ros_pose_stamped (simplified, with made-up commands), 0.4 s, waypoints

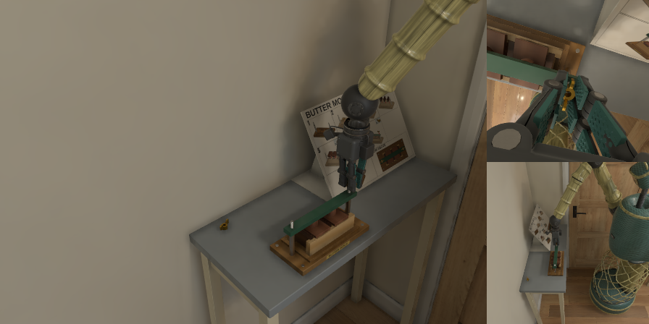R 651 -118 146, 1 0 -100, -26 -97 0, 13. Camera 301 778 805, 53 -66 -53, -80 -59 -6
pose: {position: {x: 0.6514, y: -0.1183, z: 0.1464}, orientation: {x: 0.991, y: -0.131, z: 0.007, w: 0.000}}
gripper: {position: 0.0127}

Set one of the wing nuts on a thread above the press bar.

pose: {position: {x: 0.6519, y: -0.1189, z: 0.1374}, orientation: {x: 0.990, y: -0.140, z: 0.003, w: 0.004}}
gripper: {position: 0.0073}
